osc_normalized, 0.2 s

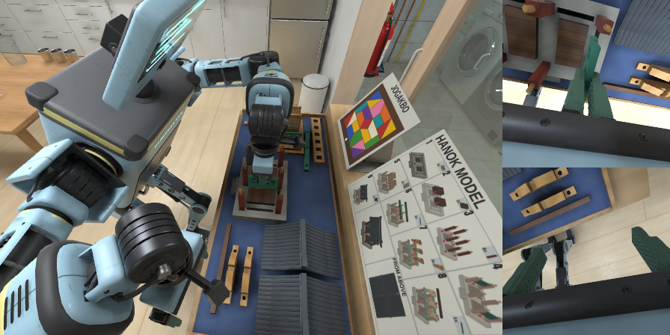R 402 -363 1029, 0 0 -100, -1 -100 0, 110. L 471 -46 985, 0 0 -100, 15 -99 0, 7. Base. Camera 549 -438 1506, -18 62 -76, 96 27 -1

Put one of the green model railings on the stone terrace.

[0.000, 0.000, 0.000, 0.000, 0.000, 0.000, -1.00, -0.017, -0.074, -0.266, 0.000, 0.000, 0.000, 0.99, 0.000, 0.000, 0.000]
